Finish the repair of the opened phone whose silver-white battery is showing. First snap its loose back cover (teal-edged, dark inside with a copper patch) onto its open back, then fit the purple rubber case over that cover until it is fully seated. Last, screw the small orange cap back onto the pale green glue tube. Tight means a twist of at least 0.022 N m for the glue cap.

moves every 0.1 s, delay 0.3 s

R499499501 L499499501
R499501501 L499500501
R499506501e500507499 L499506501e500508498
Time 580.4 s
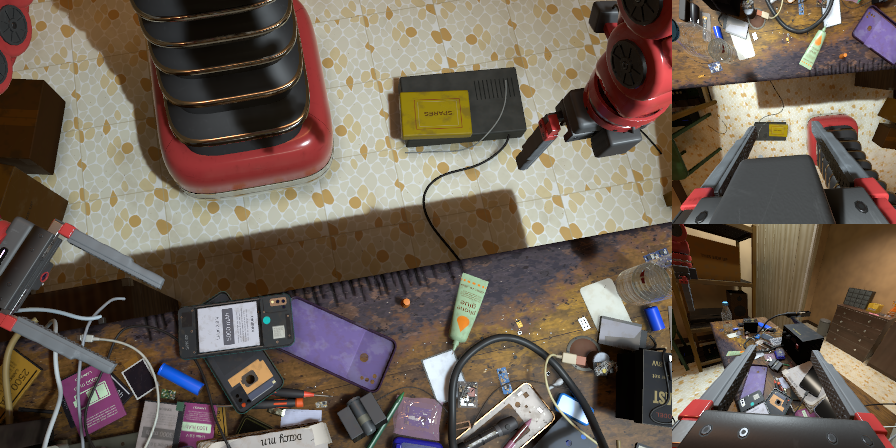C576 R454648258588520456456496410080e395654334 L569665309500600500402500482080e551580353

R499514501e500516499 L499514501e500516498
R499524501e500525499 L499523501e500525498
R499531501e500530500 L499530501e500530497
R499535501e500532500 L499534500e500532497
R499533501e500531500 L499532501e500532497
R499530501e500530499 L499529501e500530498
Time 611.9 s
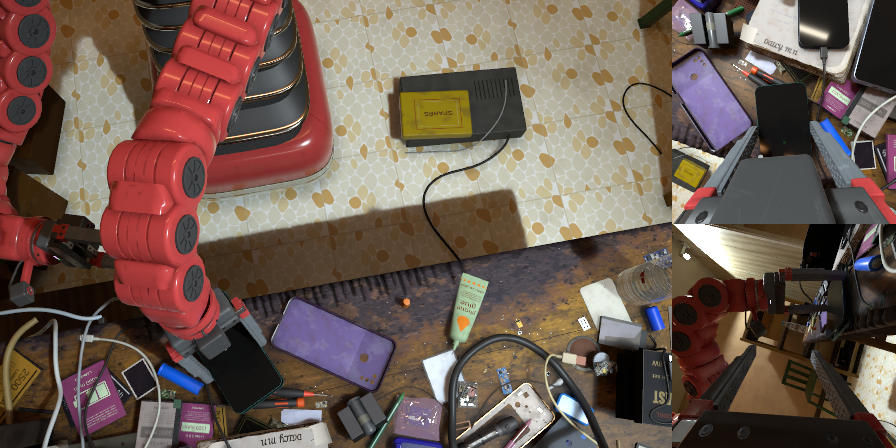C576 R441698285597482484514597481080e382700344 L468713252518593468418497443076e464654323

hold
L501498502
R501499500 L502498502
hold
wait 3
L500501501
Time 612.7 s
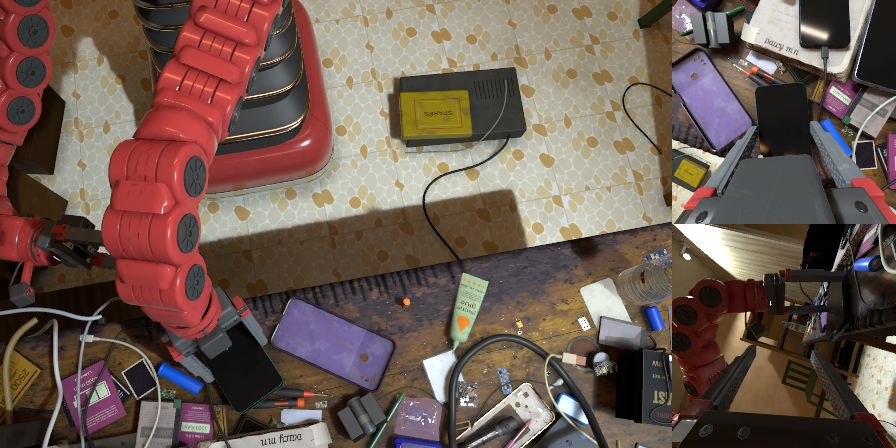C576 R442698285597482484514597481080e382700344 L468713252518593469418497443076e464654323

L500503500
L500505500
L501505500
L501503500499500500500
hold
hold
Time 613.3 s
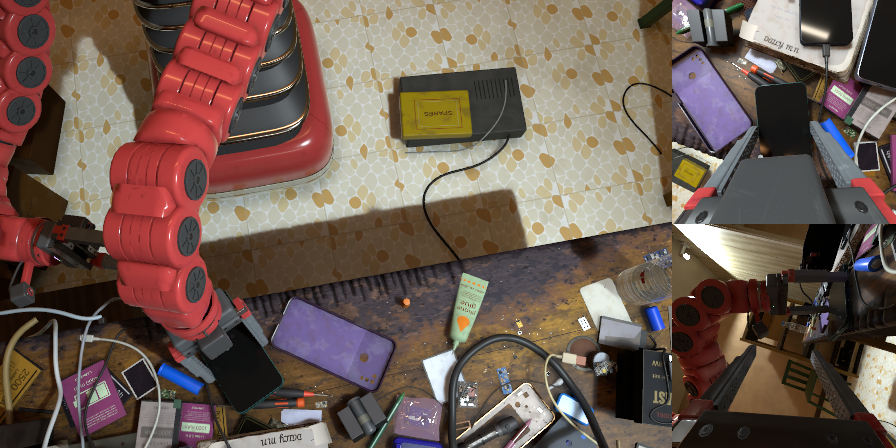C576 R442698285597482484514597481080e382700344 L468715252518593469418497443076e465654322

hold
L501499500
L501498500
L501497500
hold
L501500500
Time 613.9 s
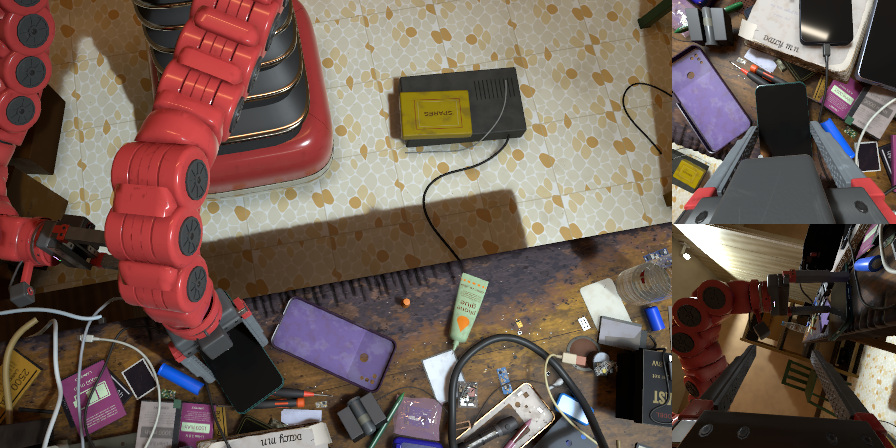C576 R441698285597482484514597481080e382700344 L468715252518593468418497443076e465655323

L501501500
L501502501
hold
hold
L500499501
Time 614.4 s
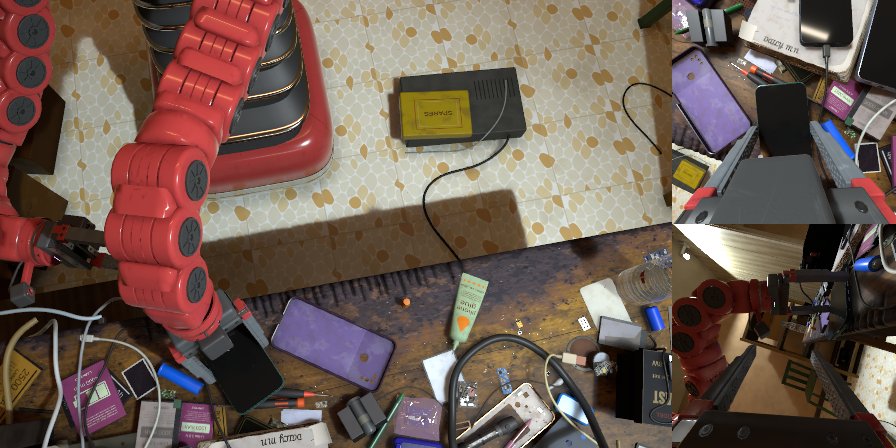C576 R442698285597482484514597481080e382700344 L468715252518593468418497443076e465655323

L500497501
L500496501
hold
L501496501
L501497500
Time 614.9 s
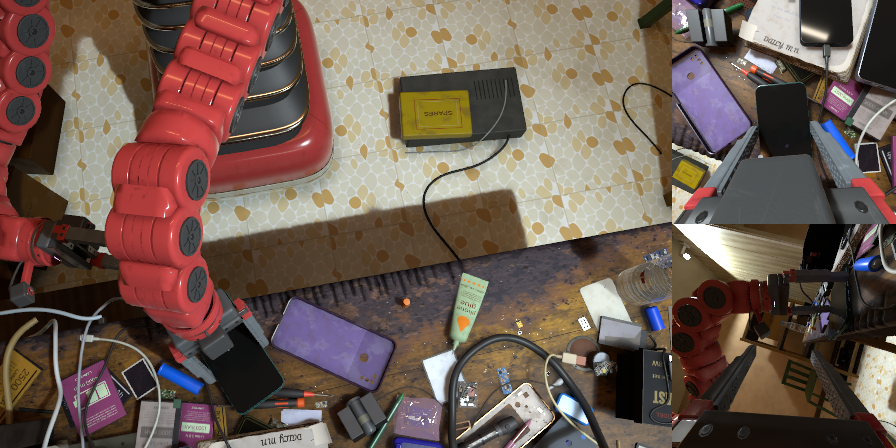C576 R442698285597482484514597481080e382700344 L468715252519593468418497443076e464655323

hold
hold
L501499500499500499500
L501500501
L501501501498500499500
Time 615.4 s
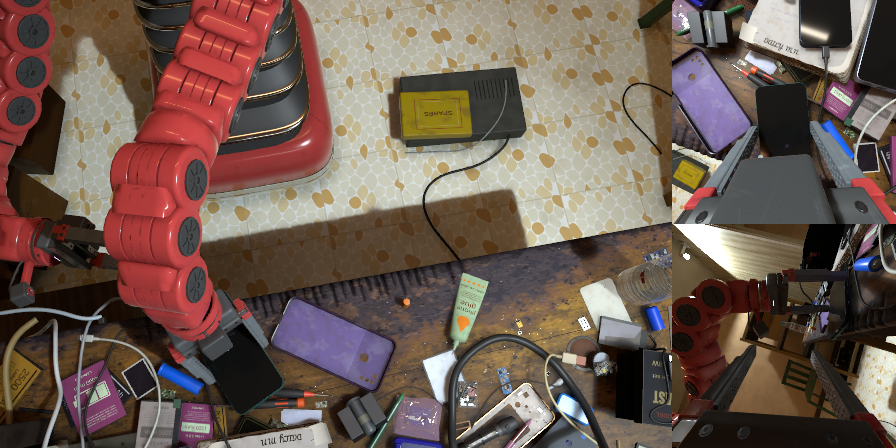C576 R442698285597482484514597481080e382700344 L468715252519593468418497443076e465654322

L501502501498500499500
hold
L500501501499500499500
hold
hold
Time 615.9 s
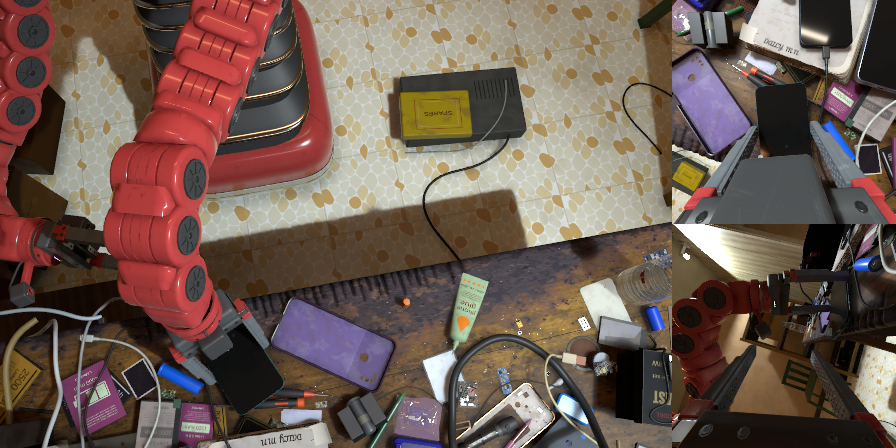C576 R442698285597482484514597481080e382700344 L469715251520592466418497443076e464656324

hold
L501502501
L501504500
L501506500
L501507500
hold
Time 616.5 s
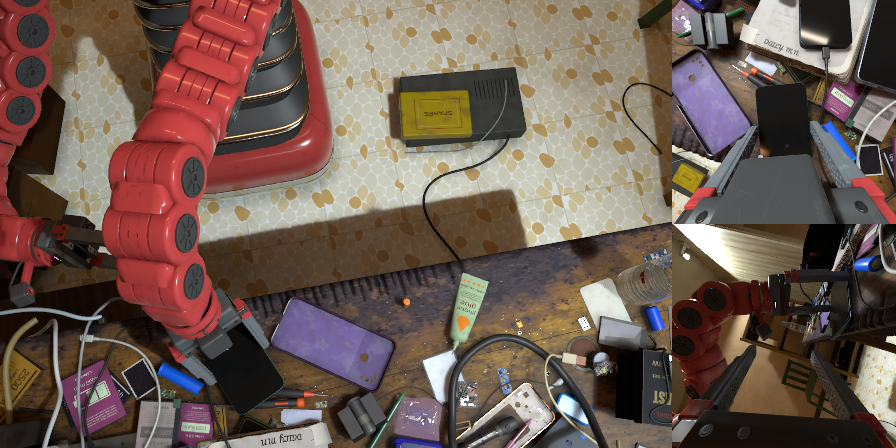C576 R442698285597482484514597481080e382700344 L469715251520592466418497443076e464656324

hold
L501501501
L500496501
L500495502
hold
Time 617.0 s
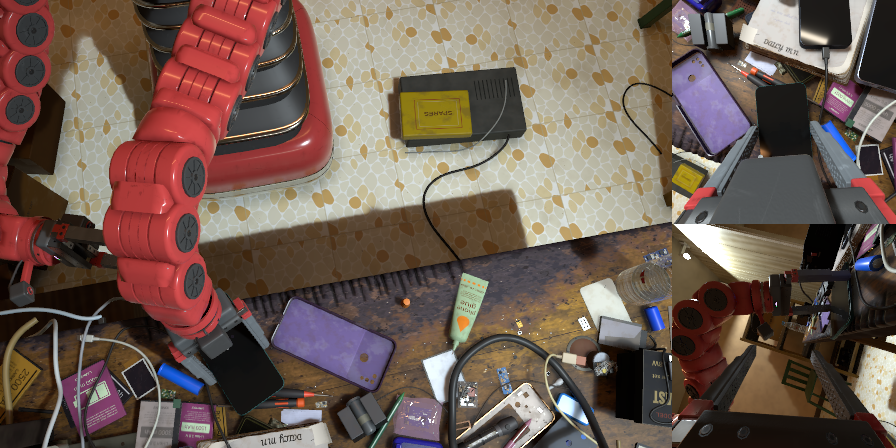C576 R441697285597482484514597481080e381700344 L469715251520592466418497443076e464656323

L500495502
hold
hold
hold
L501500501
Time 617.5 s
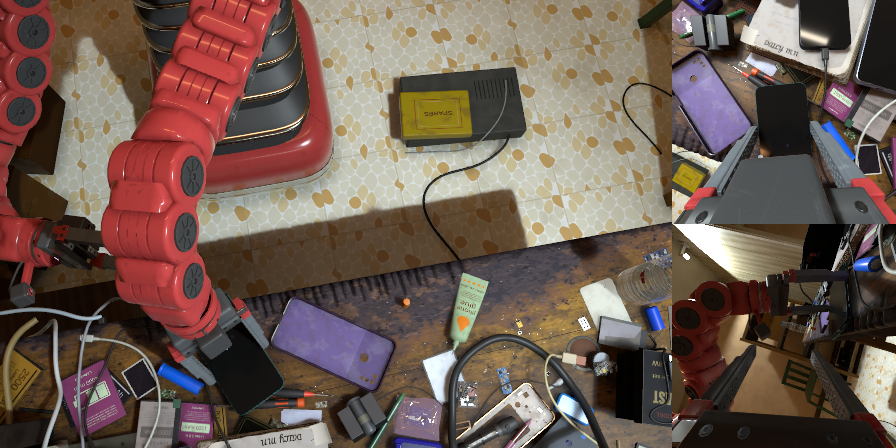C576 R442698285597482484514597481080e382700344 L469714251520592466418497443076e463656324

L501502501499500500510
hold
L500501501
L498499504502500501500
L496499507504500502500
L496499507
hold
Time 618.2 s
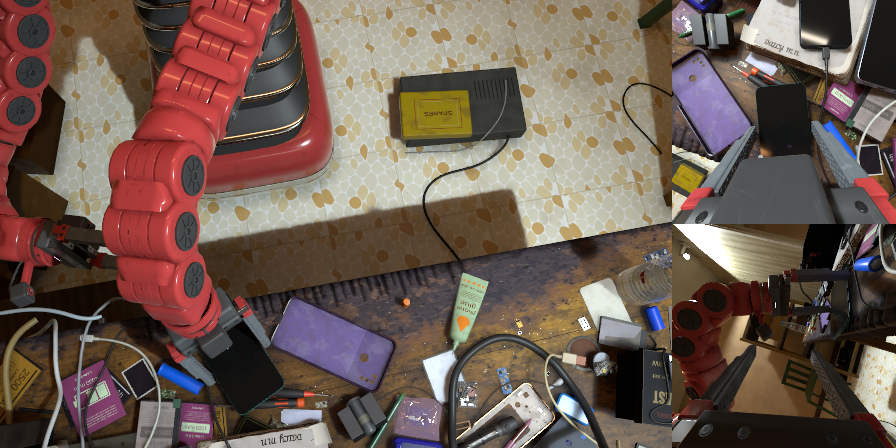C576 R442698285597482484514597481080e382700344 L469715251520592465418497443080e463657324

hold
hold
hold
hold
hold
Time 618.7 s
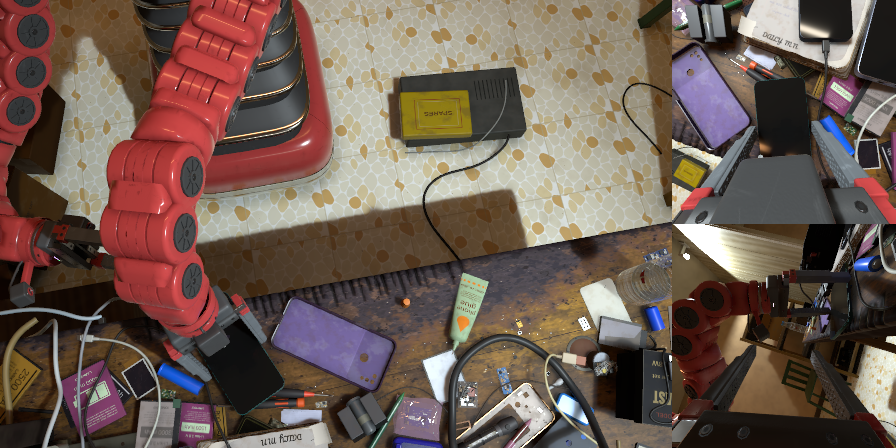C576 R442698285597482484514597481080e382700344 L467715253519593469418497443080e463655324

hold
L501499500
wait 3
L500499501500500500460
L500499501500500500460
L500499501500500500460
L500499501500500500490
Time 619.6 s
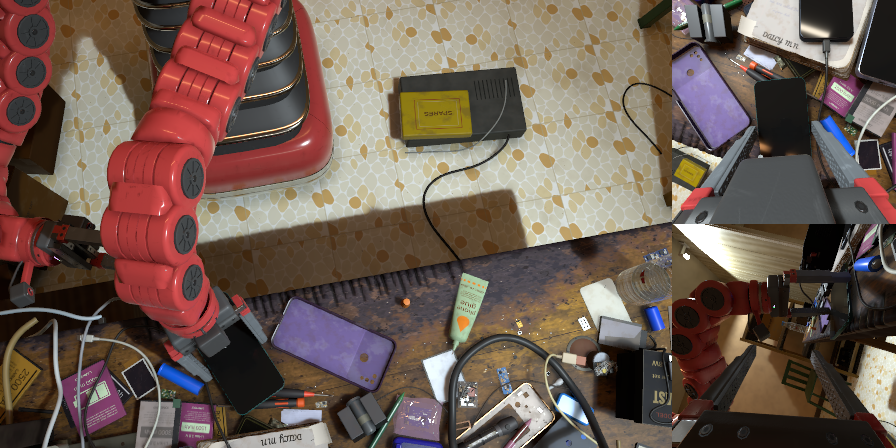C576 R442698285597482484514597481080e382700344 L467716253519593469418497443080e464655323

L501499501500500500490
L501500501500500500490
L501502501
L501505500
L501507500
hold
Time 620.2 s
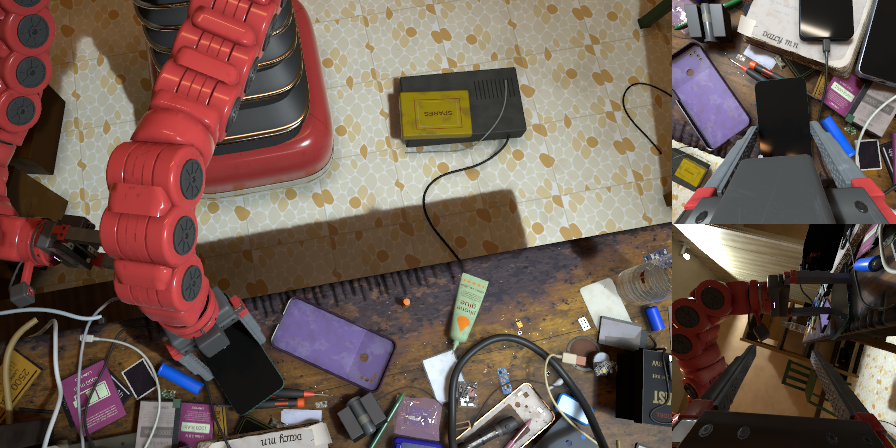C576 R441698285597482484514597481080e382700344 L467716253519593469418498443076e464655323

hold
L501502501
L501497501
L501496501
hold
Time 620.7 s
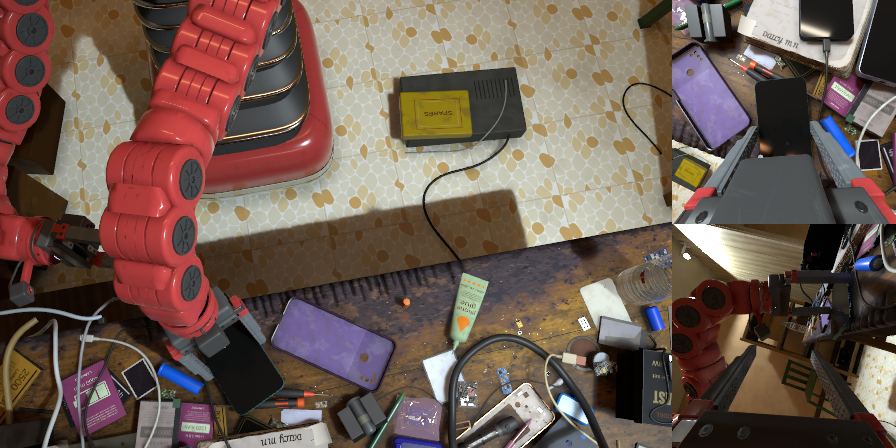C576 R441697285597482484514597481080e381700344 L467716253519593469418498443076e464655323

hold
hold
hold
L500497501
hold
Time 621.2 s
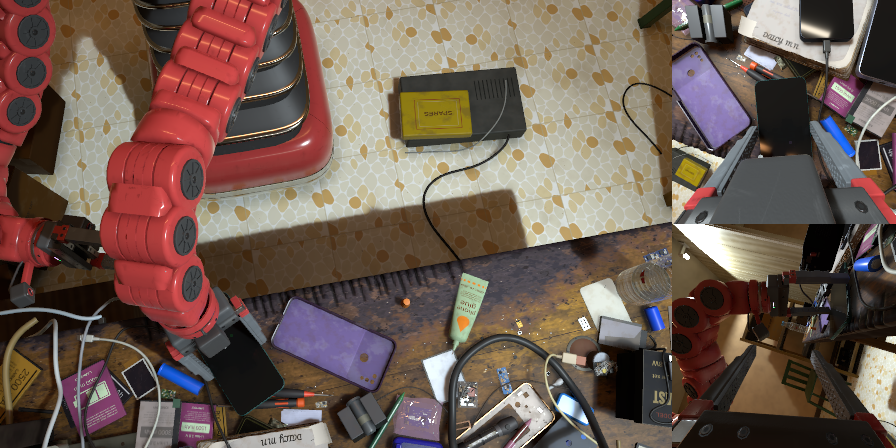C576 R442698285597482484514597481080e382700344 L468715253519593469418498443076e464655323

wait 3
L503487503500499500500
L507478504500497500500
L518475505501493500500
L530480505502488500500
L542486505502483501500
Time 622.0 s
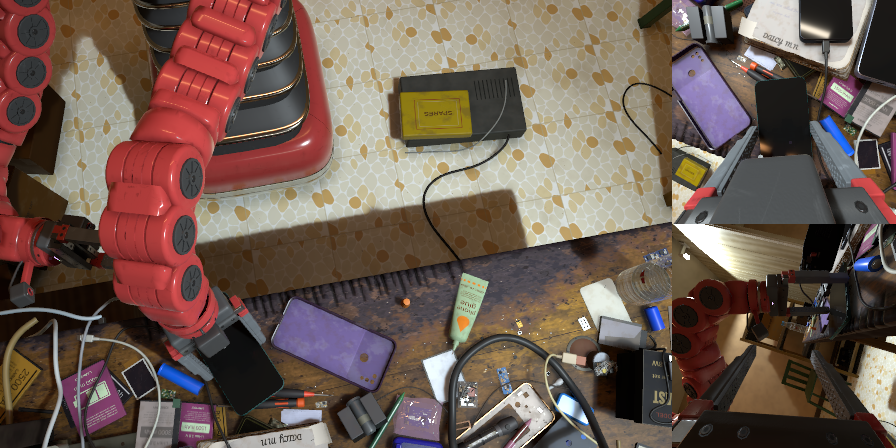C576 R442698285597482484514597481080e382700344 L468714253519593469418498442076e463654323

L550492506503479502500
L554495505503477502500
L556496505503476502500
L556497506503477502500
L553500507503478503500
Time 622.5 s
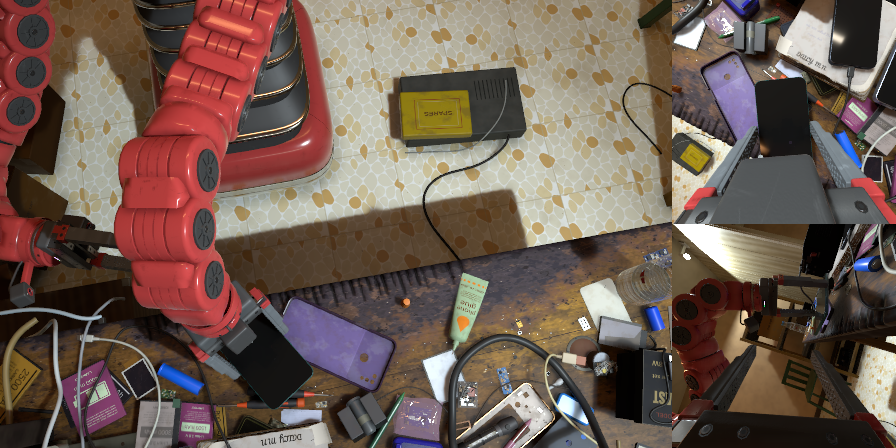C576 R442698285597482484514597481080e382700344 L481708255523594476431499428076e471650320

L544504506502482502500
L531509504501487502500
L518514503501492501500
L508515502
L503511502
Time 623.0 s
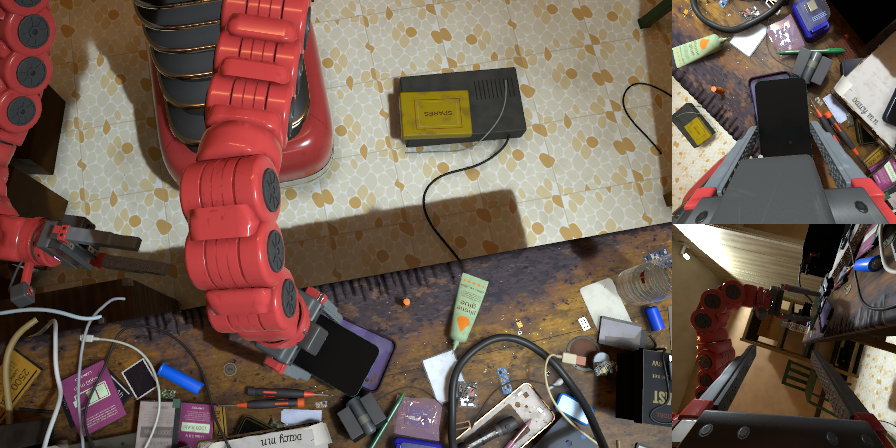C576 R442698285597483484514597481080e382700344 L501709256526596487455500411076e483645315

hold
hold
hold
L501500502
hold
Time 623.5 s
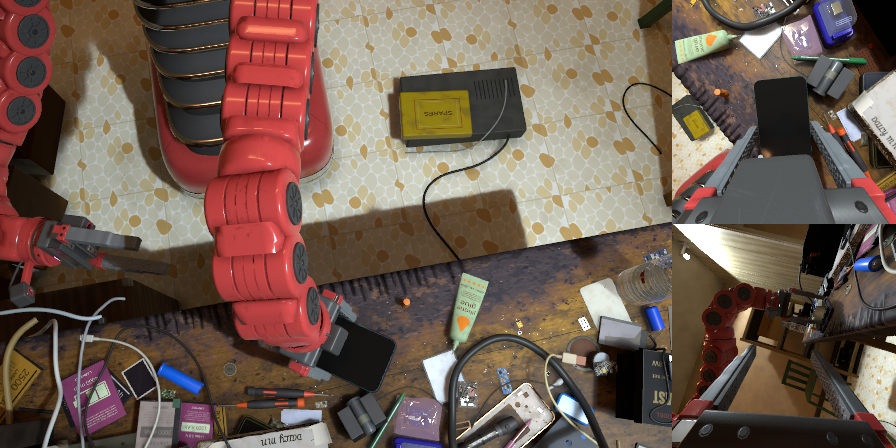C576 R441698285597482484514597481080e382700344 L504713257526596489459500409076e484646314

hold
hold
hold
hold
hold
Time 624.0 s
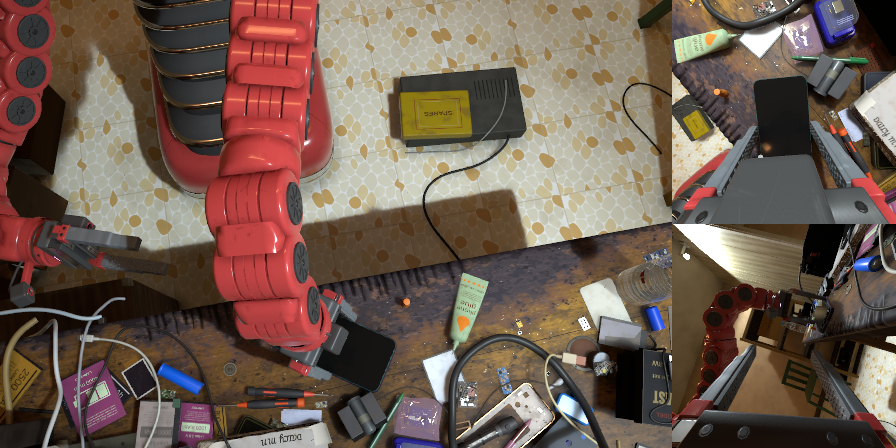C576 R442698285597482484514597481080e382700344 L504714257526596489459500409076e484646314

hold
hold
hold
hold
hold
hold
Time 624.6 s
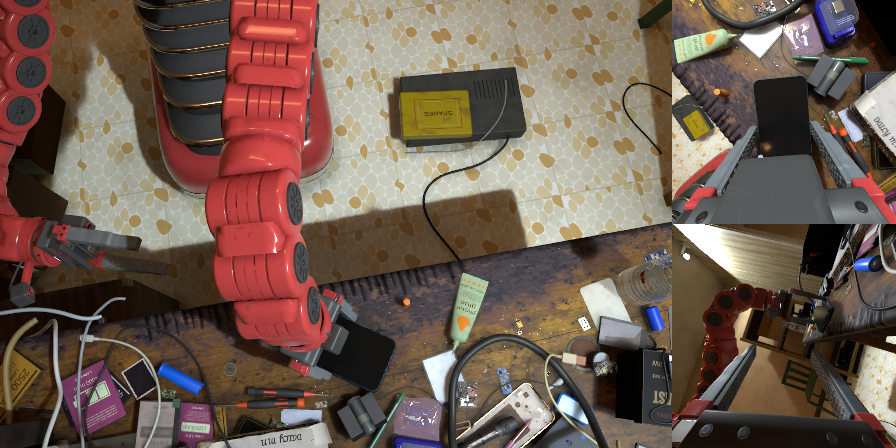C576 R442698285597482484514597481080e382700344 L504714257526596489459500409076e484646314

hold
hold
L501501500
L500504500500500500500
L500507500
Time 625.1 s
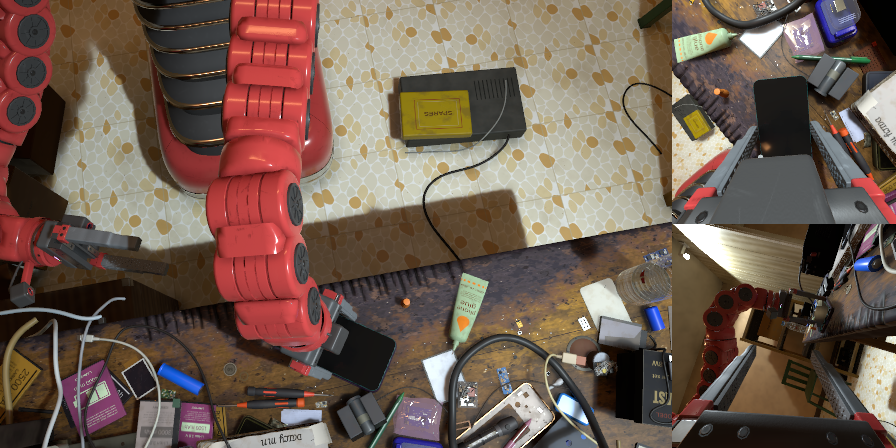C576 R442698285597483484514597481080e382700344 L504714257526596489459501409076e485646314

L500507501
hold
hold
hold
L496501506501506499500
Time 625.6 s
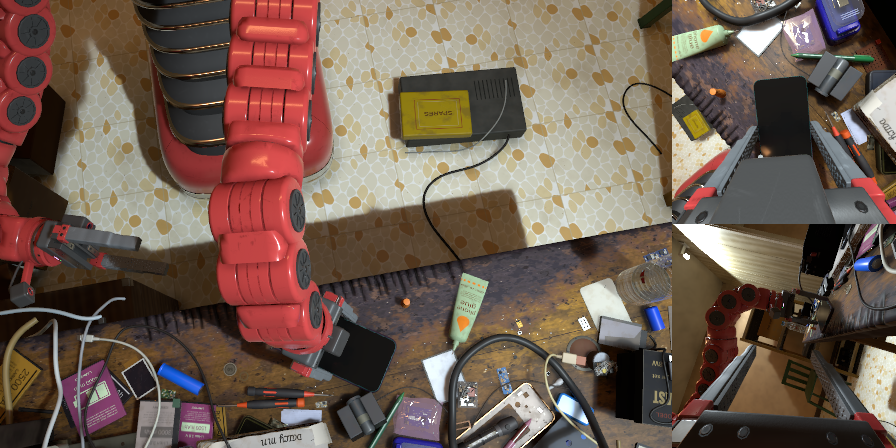C576 R442698285597482484514597481080e382700344 L504716257526596489459501409076e485646314

R502500501501500501490 L492501511501511499500
R512507501503503502500 L490501515501516499500
R524515501505506503480 L490501515501518499500
R534523500507509504500 L490500514501519499500
R539527500508510504490e535516525 L492501512501520499500
